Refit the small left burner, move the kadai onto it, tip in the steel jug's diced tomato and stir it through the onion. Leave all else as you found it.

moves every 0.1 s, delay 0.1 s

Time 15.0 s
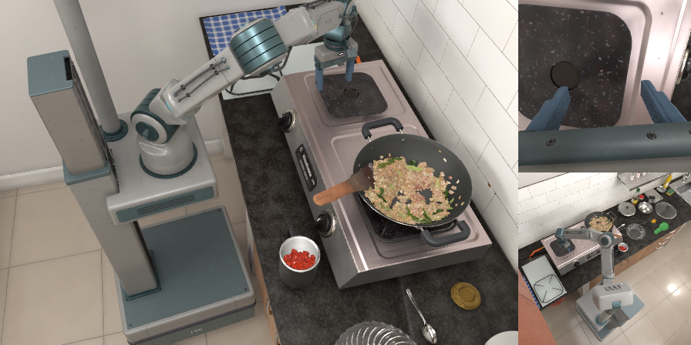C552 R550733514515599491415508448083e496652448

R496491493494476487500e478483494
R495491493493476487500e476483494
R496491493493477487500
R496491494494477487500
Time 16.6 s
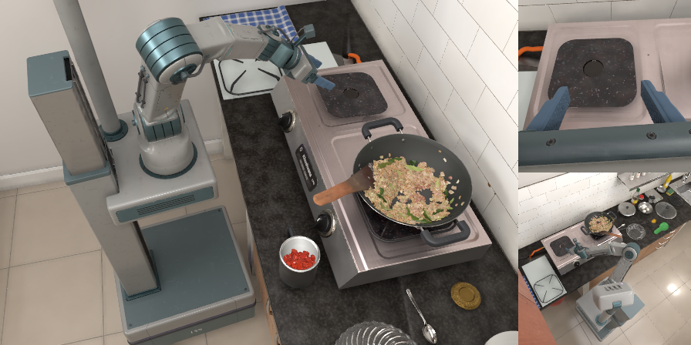C552 R542720505572564526534500406083e458638426

hold
R503502501
R517510508
R532519515
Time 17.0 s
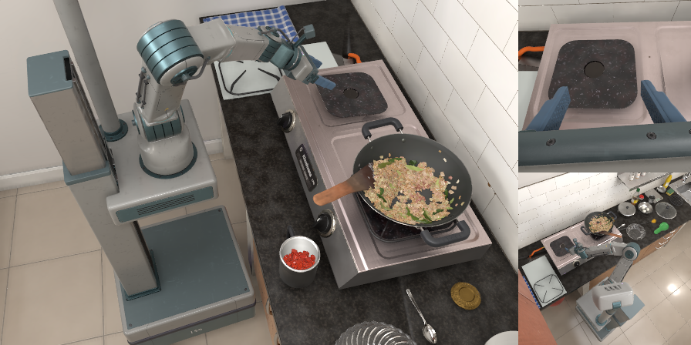C552 R545721507572564526534500406083e462638427

R539523519500501501500e552516515
R539523518e554523510
R538523518500501500500e552527510
R537524518499501500500e548529510
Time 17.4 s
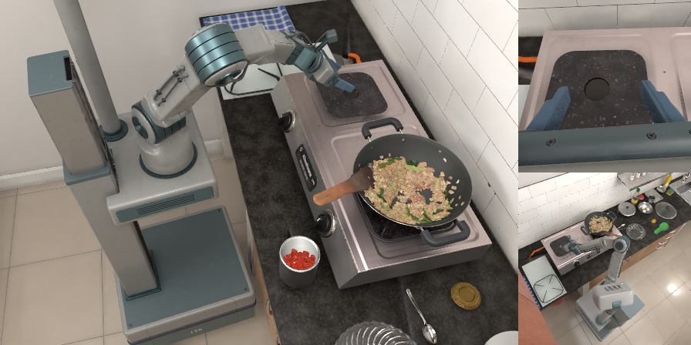C552 R561730515572564525533501405083e484647433

R534524516
R530525514500501500500
R526525512
R521524510500501500500
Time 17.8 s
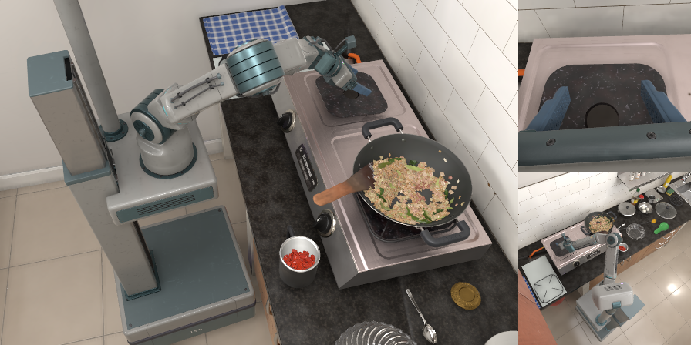C552 R576742523572565524532500405083e500659438

R512515505
hold
hold
R500499500
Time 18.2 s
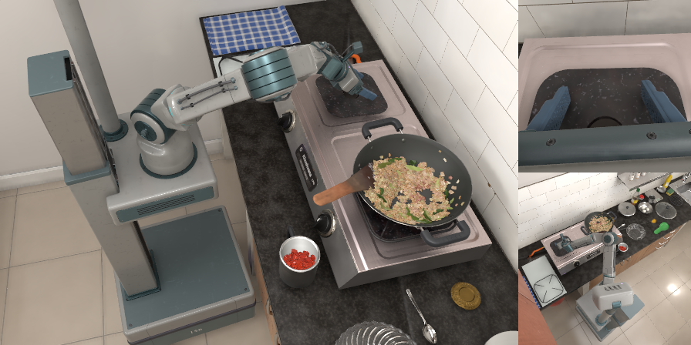C552 R577745524573565524531500405083e504663439

hold
R500502500
R500504500e503505497
R500505500e504506497
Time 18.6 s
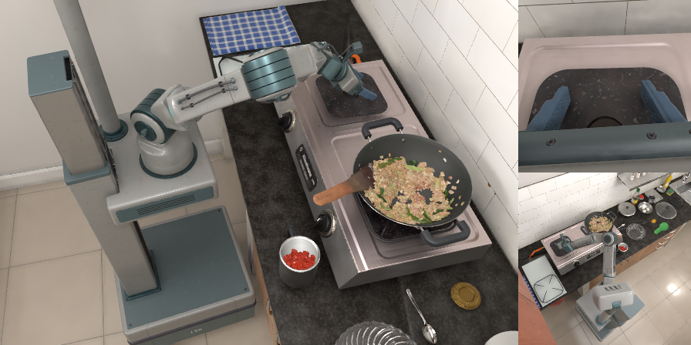C552 R578745524573565524531500405083e504664439

R500505500
R500505500
R500505500
R500505500
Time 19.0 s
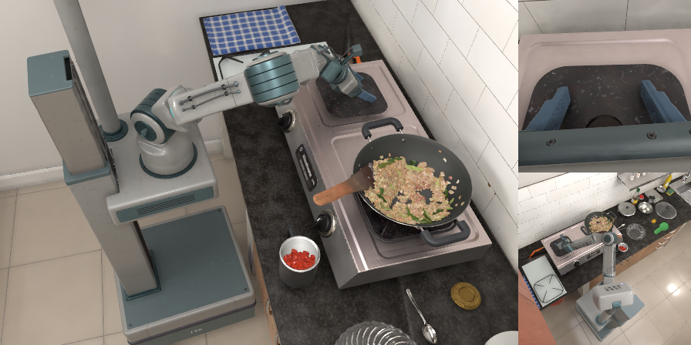C552 R578747524573564524531500405083e506665439

R500500500
hold
R500500500
hold
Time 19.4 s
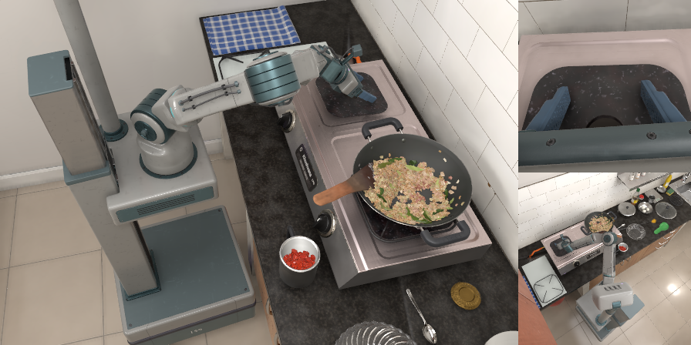C552 R578747524573565524531500405083e506665439

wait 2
R499501499
hold
R498501499
R497501499
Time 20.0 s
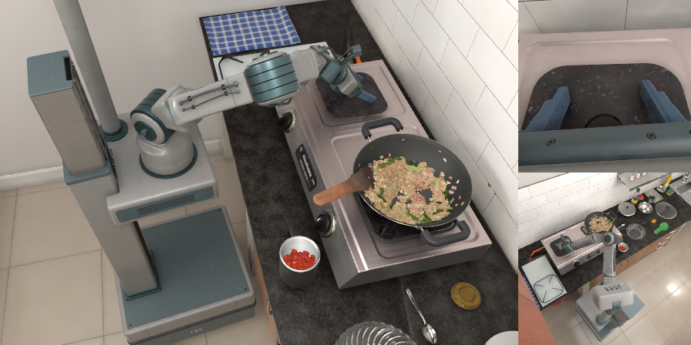C552 R577747523573564524531500405083e505665439

R496501498
R497501499
R498502499
hold
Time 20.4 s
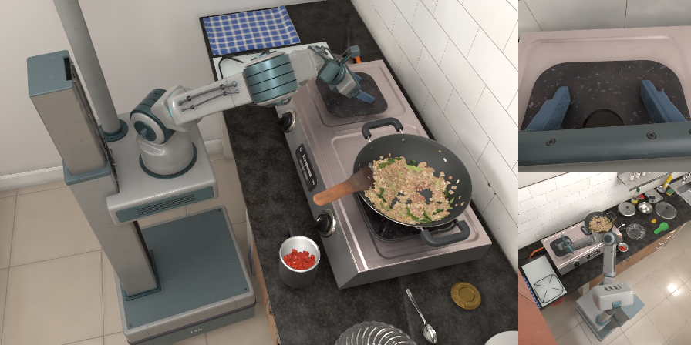C552 R576747523573564524531500405083e505664438

hold
hold
R506499501499501504500
R513497503497502508500
R518498506497502510500
